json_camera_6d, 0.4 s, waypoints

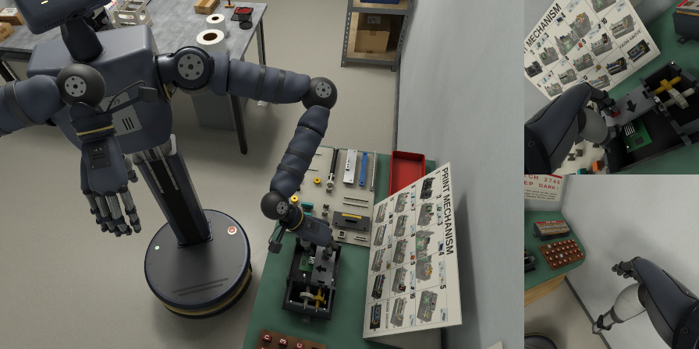R -244 51 676, 8 61 79, 22 76 -61, 96, tips 15 -12 123, 21 106 124, 4 106 125, -13 107 122, -28 104 102. L 159 221 1008, 15 63 77, -96 -9 27, 22, tips 15 -28 124, 23 -64 125, 6 -65 125, -10 -40 66, -22 -39 60. Base. Camera 1020, -8 -61 -79
{"right": {"position": [-0.244, 0.051, 0.676], "rotation": [0.973, -0.218, 0.074, 0.216, 0.758, -0.615], "gripper": 0.096, "thumb": [0.015, -0.012, 0.123], "index": [0.021, 0.106, 0.124], "middle": [0.004, 0.106, 0.125], "ring": [-0.013, 0.107, 0.122], "little": [-0.028, 0.104, 0.102]}, "left": {"position": [0.159, 0.221, 1.008], "rotation": [-0.239, 0.775, -0.586, -0.959, -0.095, 0.266], "gripper": 0.022, "thumb": [0.015, -0.028, 0.124], "index": [0.023, -0.064, 0.125], "middle": [0.006, -0.065, 0.125], "ring": [-0.010, -0.040, 0.066], "little": [-0.022, -0.039, 0.060]}, "base": [0.000, 0.000, 0.000]}

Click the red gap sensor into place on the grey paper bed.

{"right": {"position": [-0.242, 0.053, 0.674], "rotation": [0.973, -0.217, 0.075, 0.216, 0.759, -0.613], "gripper": 0.096, "thumb": [0.015, -0.012, 0.123], "index": [0.021, 0.106, 0.124], "middle": [0.004, 0.106, 0.125], "ring": [-0.013, 0.107, 0.122], "little": [-0.028, 0.104, 0.102]}, "left": {"position": [0.157, 0.213, 0.999], "rotation": [-0.240, 0.779, -0.579, -0.962, -0.111, 0.249], "gripper": 0.024, "thumb": [0.015, -0.028, 0.124], "index": [0.024, -0.066, 0.126], "middle": [0.007, -0.068, 0.127], "ring": [-0.010, -0.040, 0.066], "little": [-0.021, -0.039, 0.059]}, "base": [0.000, 0.000, 0.000]}
